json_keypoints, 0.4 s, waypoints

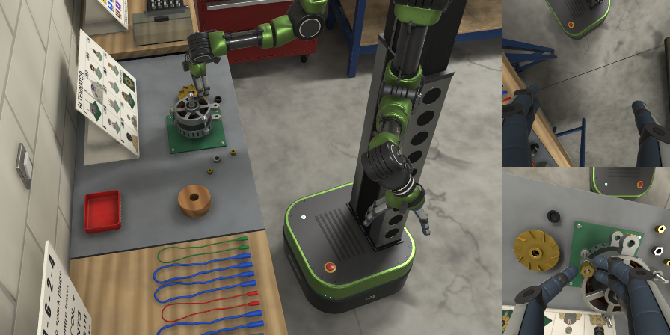R 492 -331 136, 0 6 -100, -8 100 6, 22, tips 0 -20 145, 12 19 147, -12 19 147. L 199 481 256, 0 0 -100, -81 59 0, 126, tips 0 75 145, 12 -74 147, -12 -74 147. Base. Camera 798 1129 1439, -20 -62 -76, -94 34 -3
{"right": {"points": [492.2, -337.6, 255.6, 493.9, -351.7, 134.6, 490.5, -309.7, 137.0], "thumb": [0.0, -20.2, 145.2], "index": [11.5, 18.9, 146.6], "middle": [-11.5, 19.2, 146.8]}, "left": {"points": [198.9, 481.0, 376.2, 140.0, 523.9, 256.1, 258.0, 437.8, 256.3], "thumb": [0.0, 75.2, 145.4], "index": [11.5, -74.1, 146.5], "middle": [-11.5, -74.1, 146.5]}, "base": [0.0, 0.0, 0.000]}

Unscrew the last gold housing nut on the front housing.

{"right": {"points": [486.5, -334.2, 255.8, 476.7, -342.3, 135.1, 505.2, -319.4, 136.8], "thumb": [0.0, -16.2, 145.2], "index": [11.5, 14.2, 146.6], "middle": [-11.5, 14.3, 146.8]}, "left": {"points": [198.7, 480.9, 376.2, 139.9, 523.8, 256.1, 257.9, 437.7, 256.3]}, "base": [0.1, 0.1, 0.000]}
